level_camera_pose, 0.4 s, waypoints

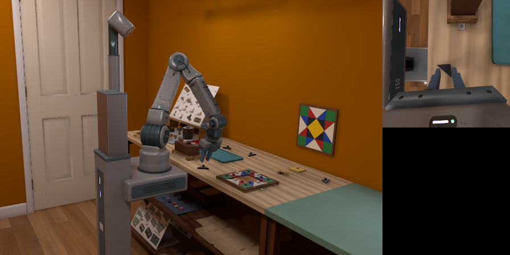R 83 550 1800, -24 92 30, 79 0 62, 28. Base. Camera 604, 1 21 98, 100 -2 0
R521637700476592530579500562028 B500500500

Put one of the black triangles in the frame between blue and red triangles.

R519644702476592530579500561028
